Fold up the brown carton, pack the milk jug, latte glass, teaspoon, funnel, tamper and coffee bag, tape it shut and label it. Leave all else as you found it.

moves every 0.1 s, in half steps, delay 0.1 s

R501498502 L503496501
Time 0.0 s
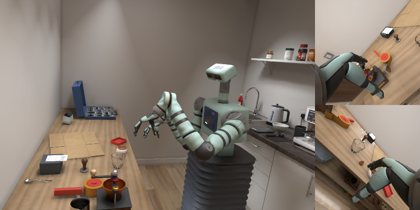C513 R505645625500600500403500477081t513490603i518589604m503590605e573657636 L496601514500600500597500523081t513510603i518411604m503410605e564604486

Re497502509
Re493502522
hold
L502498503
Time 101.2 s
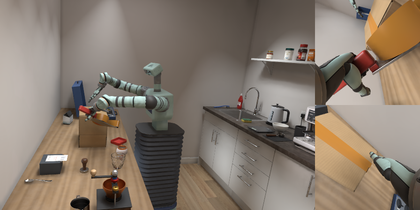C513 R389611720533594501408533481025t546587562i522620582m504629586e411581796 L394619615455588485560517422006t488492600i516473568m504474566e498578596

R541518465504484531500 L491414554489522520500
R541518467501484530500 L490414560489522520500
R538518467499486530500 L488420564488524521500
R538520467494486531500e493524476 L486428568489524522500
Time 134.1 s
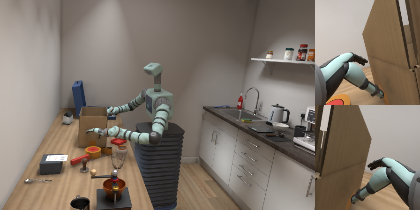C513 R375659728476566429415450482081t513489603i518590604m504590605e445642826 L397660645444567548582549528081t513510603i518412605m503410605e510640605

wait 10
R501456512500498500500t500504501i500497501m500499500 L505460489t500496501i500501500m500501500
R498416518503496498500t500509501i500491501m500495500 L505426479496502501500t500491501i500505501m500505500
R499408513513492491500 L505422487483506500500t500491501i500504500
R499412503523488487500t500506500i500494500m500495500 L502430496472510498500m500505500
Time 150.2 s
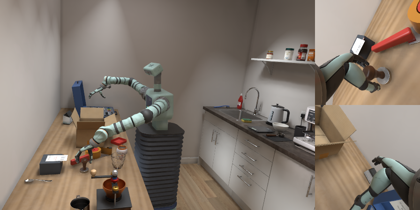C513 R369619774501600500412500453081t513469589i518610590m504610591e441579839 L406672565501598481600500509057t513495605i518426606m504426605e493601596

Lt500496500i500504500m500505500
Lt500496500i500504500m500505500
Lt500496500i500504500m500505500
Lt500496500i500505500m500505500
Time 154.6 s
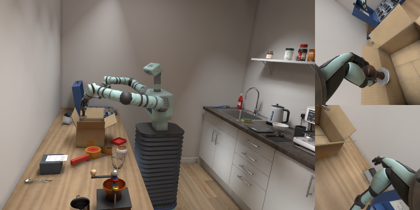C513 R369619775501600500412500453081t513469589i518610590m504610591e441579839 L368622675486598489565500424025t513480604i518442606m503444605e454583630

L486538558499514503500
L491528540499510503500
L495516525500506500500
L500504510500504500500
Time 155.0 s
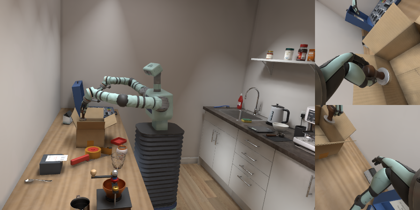C513 R369619775501600500412500453081t513469589i518610590m504610591e441579839 L365629685484598489559500419025t513480604i518442606m503444605e450587637

L504498502
Le501494504
hold
hold
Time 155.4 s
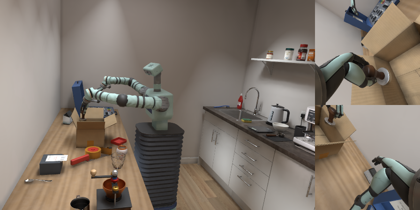C513 R369619774501600500412500453081t513469589i518610590m504610591e441579839 L365630686484598489558500419025t513480604i518442606m503444605e449587639

hold
hold
L503494498
L505494497
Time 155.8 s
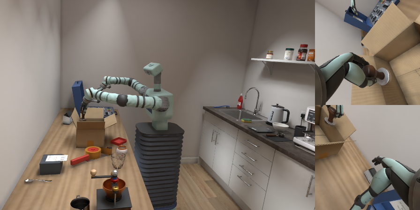C513 R369619775501600500412500453081t513469589i518610590m504610591e441579839 L364630686484598489558500419025t513480604i518442606m503444605e449587639

hold
hold
hold
L503532498
L505570497
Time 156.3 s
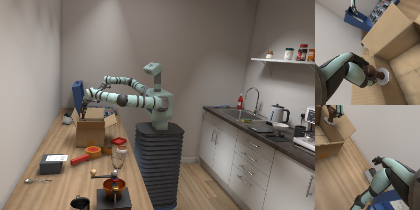C513 R369619775501600500412500453081t513469589i518610590m504610591e441579839 L365631686484598489558500419025t513480604i518442606m503444605e449589638

L505584497
L503584498i498516495m501506498
L504584499
L506580501
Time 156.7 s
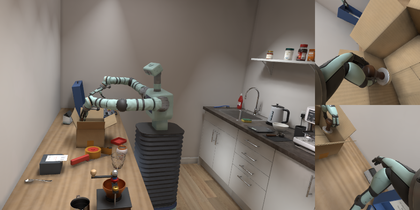C513 R369619774501600500412500453081t513469589i518610590m504610591e441579839 L365651685485598489558500419025t513480604i518442606m503444605e449601639

L506570498e499540516
L504558499
L504542499
L504528499
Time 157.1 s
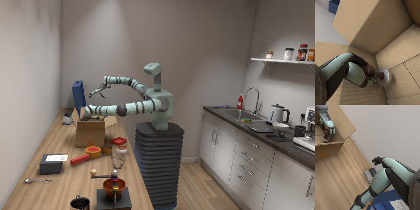C513 R369619775501600500412500453081t513469589i518610590m504610591e441579839 L365667686485598489558500419025t514480604i517442606m504444605e449609642

L503512498
hold
L504494499
hold
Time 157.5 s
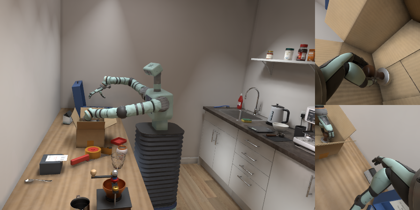C513 R369619775501600500412500453081t513469589i518610590m504610591e441579839 L365670685484598489558500419025t514480604i517442606m504444605e449610643

L504496499t500486497i500512497m500505499
Lt500495499i500504499m500502499
Lt500501500i500499500m500499500
Lt500501500m500498500
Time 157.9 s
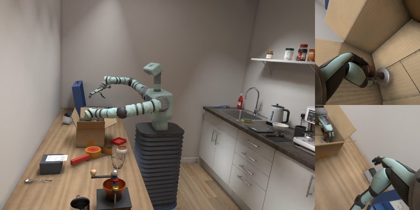C513 R369619775501600500412500453081t513469589i518610590m504610591e441579839 L365670685484598489558500419027t513482604i517441606m503443605e449610643

Lt500501500i500498500m500498500
Lt500501500i500498500m500498500
Lt500505500i500494500m500493500
Lt500511500i500490500m500488500
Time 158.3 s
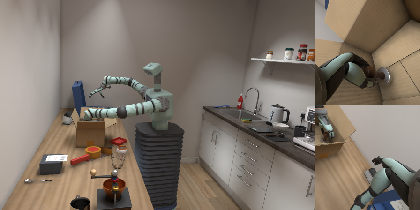C513 R369619775501600500412500453081t513469589i518610590m504610591e441579839 L365670685484598489558500419032t513484605i517439606m503441606e449610643

Lt500513499i500491499m500489499
Lt500511499m500493500
Lt499504500m500497500
Lt499498500
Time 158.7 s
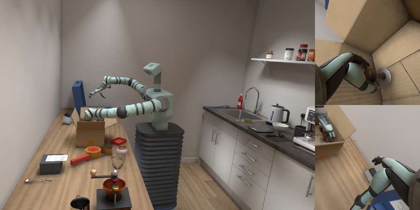C513 R369619775501600500412500453081t513469589i518610590m504610591e441579839 L365670686484598489558500419056t513498604i517429605m503429605e449610643

L503492498t500495501
L503470498t500496500
L504446499
L504428499
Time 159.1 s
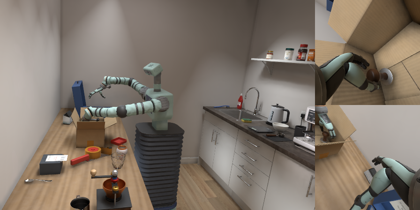C513 R369619775501600500412500453081t513469589i518610590m504610591e441579839 L365664685484598489558500419052t513493604i517429605m503428605e449607641

L505416497
L509412492e500448483
L514412485500498500500
L526424467502492499500
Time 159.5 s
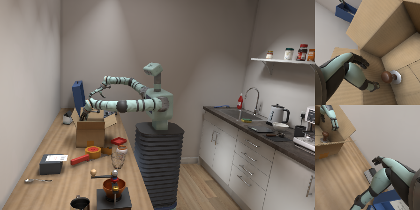C513 R369619775501600500412500453081t513469589i518610590m504610591e441579839 L366646684484598489559500419052t513493604i517429605m503428605e450595636

L537438448503484498500
L546448432505480497500
L553456425505478497500
L555458424505478497500
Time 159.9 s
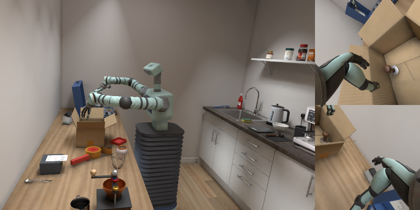C513 R369619774501600500412500453081t513469589i518610590m504610591e441579839 L375634671487599490570502428052t513493604i517429605m503428605e460586621

L555458424505478497500e559460440
L555460424505478497500
L555460424504478495500
L555462421504478495500
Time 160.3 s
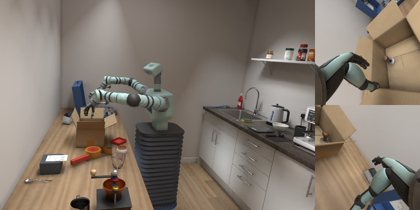C513 R369619775501600500412500453081t513469589i518610590m504610591e441579839 L387625654490599491581503441052t513493604i517429605m503428605e474578608

L554466419505478497500
L554476419505480497500
R505496494 L557488420502480496500
R517490469 L557504420502478496500
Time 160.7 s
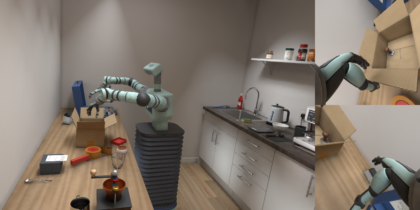C513 R369619774501600500412500453081t513469589i518610590m504610591e441579839 L400620637493600493589503455052t513493604i517429605m503428605e490575599

R530482441 L555518421505478497500
R536478429 L555530424505478497500
R535478427 L551538426502478496500
R535478427 L550542427502480496500
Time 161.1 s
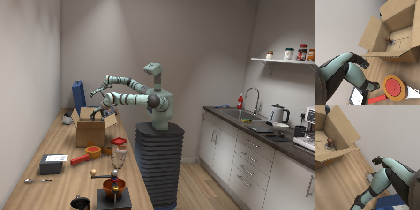C513 R376615760500600500411500454081t513469589i518610590m504610591e435580834 L412627620496600495596502471052t513493604i517429605m503428605e506576594

R536478429 L551544429505480497500
R535480430 L551544429505478497500
R534482436 L549540433503480498500
R522486461 L531522460502488499500
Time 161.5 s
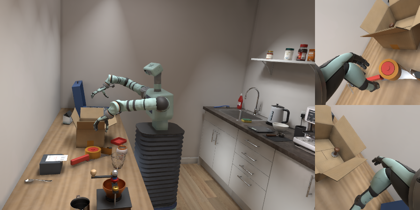C513 R384611744500600500411500454081t513469589i518610590m504610591e426579826 L423637604499600498599501487052t513493604i517429605m503428605e518578593

L510504490
hold
hold
hold
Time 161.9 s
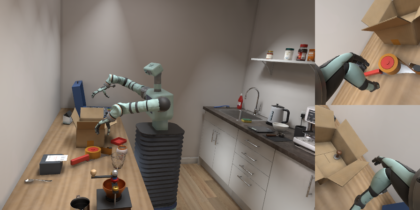C513 R385610742501600500412500453081t513469589i518610590m504610591e426579825 L424638603499600499599500489052t513493604i517429605m503428605e518578593

R503498501
hold
L501498502
L499498503
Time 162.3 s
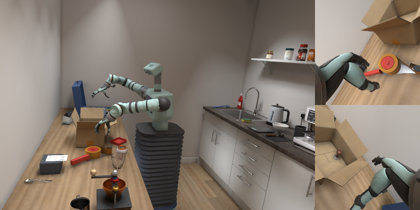C513 R385611742501600500412500453081t513469589i518610590m504610591e426579825 L424638603499600499599500488052t513493604i517429605m503428605e518578593

hold
hold
hold
hold
Le496512498
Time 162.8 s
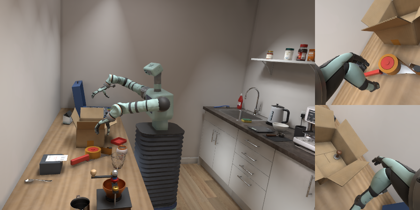C513 R385611742501600500412500453081t513469589i518610590m504610591e426579825 L424639603499600499599500488052t513493604i517429605m503428605e518578593

Le501528494
Le500540493
Le504546492
Le503546493
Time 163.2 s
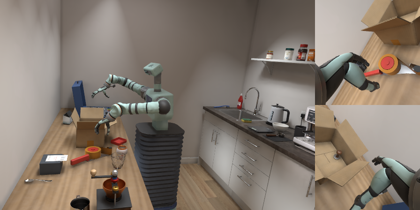C513 R385611742501600500412500453081t513469589i518610590m504610591e426579825 L424638603500600498599500488052t513493604i517429605m503428605e519585591

Re496504498 Le499552496
Le498560497
L501496502e494566499
Re499498498 Le489580502
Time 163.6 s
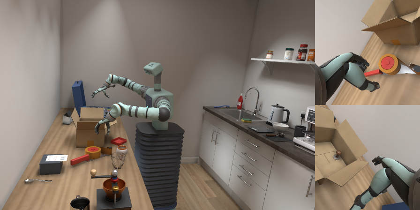C513 R385611742501600500412500453081t513469589i518610590m504610591e425580825 L424639603500600499599500488052t513493604i517429605m503428605e520598591

Le484588509
L501494502e481590515
Le474594523
Le465594531
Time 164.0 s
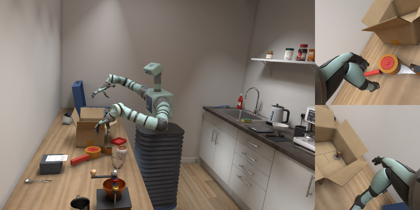C513 R385611742501600500412500453081t513469589i518610590m504610591e426579825 L424638603499600499599501488052t513493604i517429605m503428605e516618594

Le457592539
Le460568537
hold
hold
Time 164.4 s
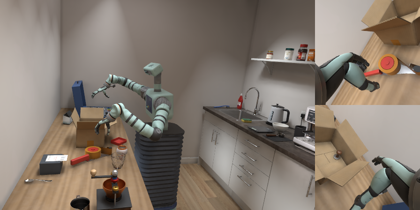C513 R385611742501600500412500453081t513469589i518610590m504610591e426578825 L424639603499600499599500489052t513493604i517429605m503428605e510632600

hold
L503496501
hold
B498502497
B495505493
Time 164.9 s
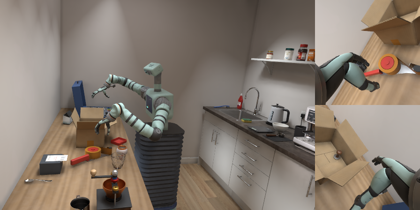C513 R385611742501600500412500453081t513469589i518610590m504610591e426579825 L424639603499600499599500488052t513493604i517429605m503428605e510631600

B492509487
B489513482
B485517476
R505496497501500502500 B482521471
